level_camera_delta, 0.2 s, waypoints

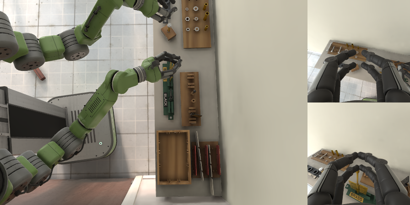R 87 1040 305, 86 33 38, 41 0 -91, 0, tips 19 -8 146, 18 5 147, -18 7 147, -18 -5 146. L 56 939 479, 71 68 17, 22 1 -98, 11, tips 18 13 146, 18 -14 147, -18 -14 146, -18 14 146. Camera 1261, 0 99 14, 100 0 0

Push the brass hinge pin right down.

R501513499499500501501t500502498i500495498m500495498r500504498 L501500500t500500500i500500500m500500500r500500500
